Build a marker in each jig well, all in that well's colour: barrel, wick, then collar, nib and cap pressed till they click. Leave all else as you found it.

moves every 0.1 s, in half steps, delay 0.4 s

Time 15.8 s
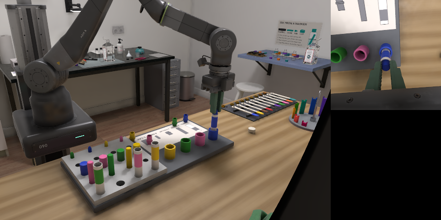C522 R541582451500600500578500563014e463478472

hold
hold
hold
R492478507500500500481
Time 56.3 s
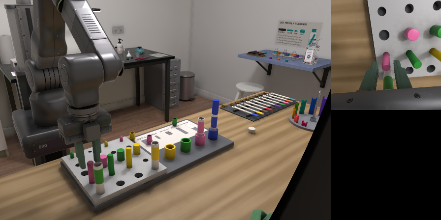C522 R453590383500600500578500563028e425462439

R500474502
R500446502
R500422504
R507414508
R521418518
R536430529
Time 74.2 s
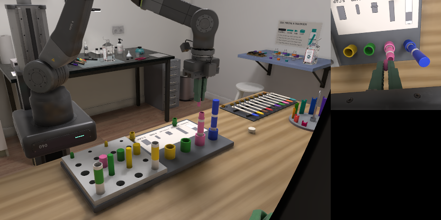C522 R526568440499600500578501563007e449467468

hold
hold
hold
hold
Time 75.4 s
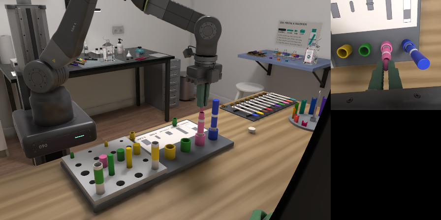C522 R528573441500600500578500563008e451469468

R498512500
R496514500
R496518500
R496518500
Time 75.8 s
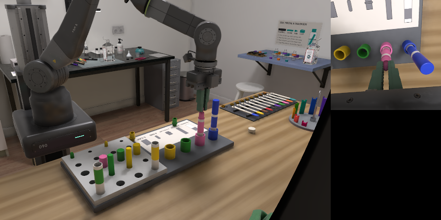C522 R528576441500600500578500563008e453470468

hold
hold
R496508500
R496500500502500500535
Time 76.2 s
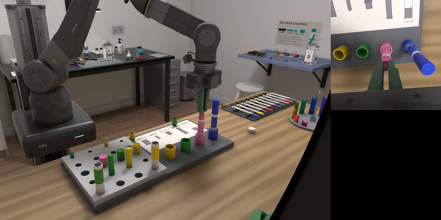C522 R528577441500600499578500563008e454470468

R496498500
hold
hold
hold
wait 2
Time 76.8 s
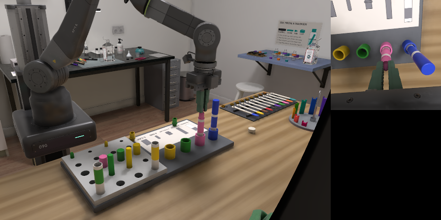C522 R528577441500600500578500563008e453470468

hold
R496474500
R492450497500500500490
R473442486
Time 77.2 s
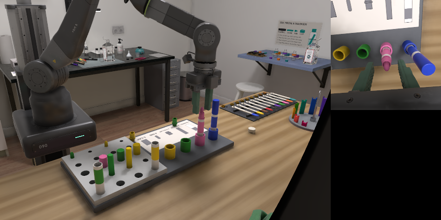C522 R528577441500600500578500563043e453470468

R454450475
R429468461
R410488453
R400504448
R399512446
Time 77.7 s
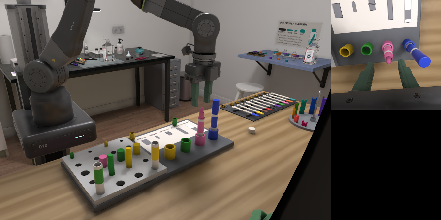C522 R526569439500600500578500563041e448467468

R399516444
R399516444
R398516446
R398516446
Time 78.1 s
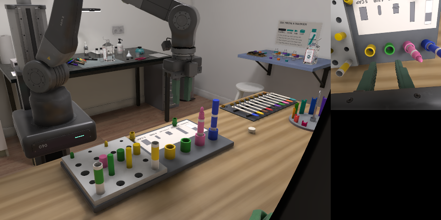C522 R508565430501600500578499563033e436460465

R399522446
R404528447
R410540451
R418550456
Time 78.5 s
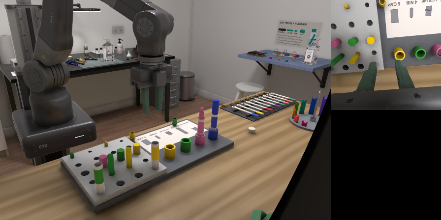C522 R490569419501600501578499563033e425456462

R437562467
R456570477
R477578486
R490580495
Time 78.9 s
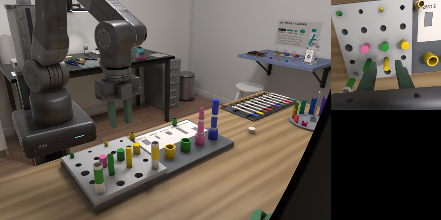C522 R466575407501600501578499563033e419455457

R498564498
R498542502
R498520502
hold
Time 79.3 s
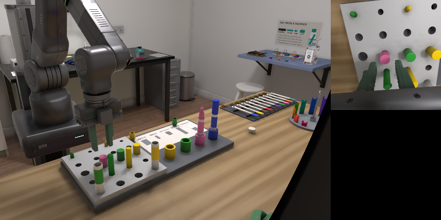C522 R456591401500600501578499563033e424459448

hold
hold
hold
hold
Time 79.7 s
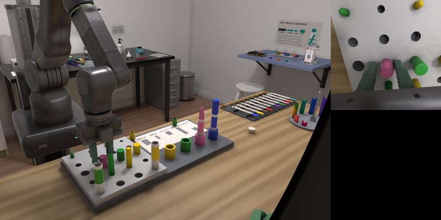C522 R456601401500600500578500563033e431463443

R500500502
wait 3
R500498500500500500478
hold
hold
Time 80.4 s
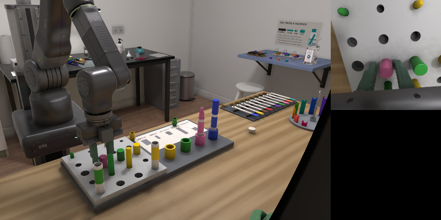C522 R456601401500600500578500563033e431464443

hold
hold
hold
hold
hold
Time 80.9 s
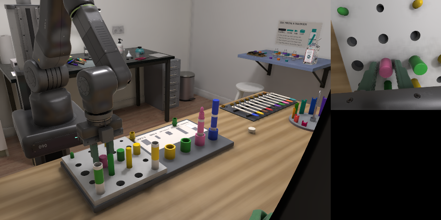C522 R456601401500600500578500563022e431464443

R498476502
R502450504
R519432513
R538428523
R561434535
R578446546
R586454549
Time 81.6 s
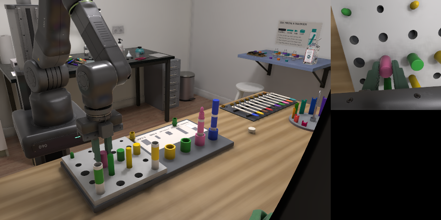C522 R456596401500600500578500563021e428461446

R588456551
R590458551
R590460551
R588460549
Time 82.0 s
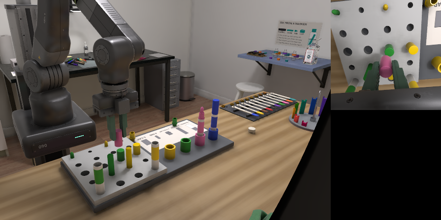C522 R469582408500600500578500563021e424457455

R588458549
R588458549
R588458551
R588460551
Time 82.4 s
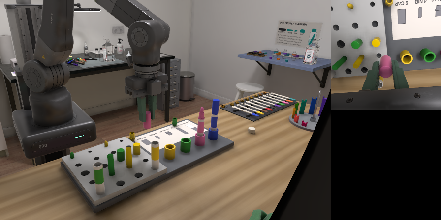C522 R486574417500600500578500563021e429458461

R586464549
R578478544
R565496537
R542520525
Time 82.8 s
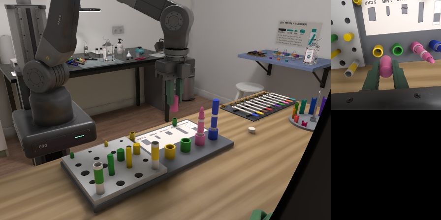C522 R508564430500600500578500563021e436460465

R521534512
R506524504
hold
hold
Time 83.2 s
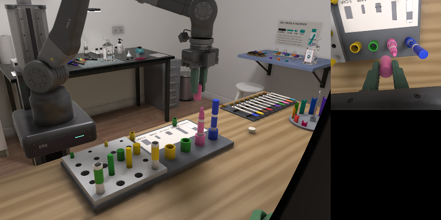C522 R524559438500600500578500563021e445465468

hold
hold
R496498500
hold
